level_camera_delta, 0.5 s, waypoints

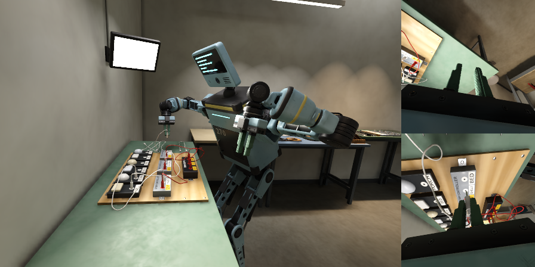R -215 297 1320, 13 88 -45, 96 1 29, 11. L 161 199 668, -17 98 -11, 54 0 -84, 27. Base. Camera 443, 1 21 98, 100 -5 0

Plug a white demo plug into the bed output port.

R503542477480460490491 L500500500 B500500500
